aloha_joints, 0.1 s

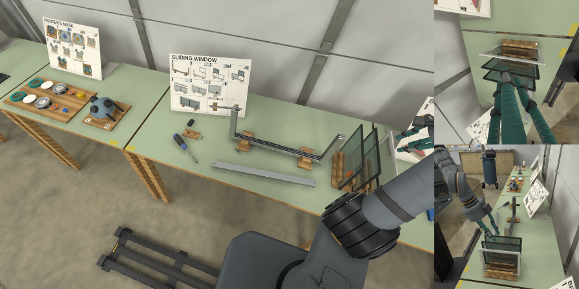R joints 14 27 30 93 11 53 -26, 617 -266 294, 37 8 -93, -64 -70 -32, 36. Torso joints 877. Base. Camera 7 193 880, 54 20 -82, 34 -94 0
[0.241, 0.468, 0.523, 1.627, 0.190, 0.933, -0.462, 0.28, 0.877, 0.000, 0.000, 0.000]

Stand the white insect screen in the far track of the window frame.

[0.169, 0.562, 0.525, 1.715, 0.305, 0.717, -0.274, 0.28, 0.877, 0.000, 0.000, 0.000]
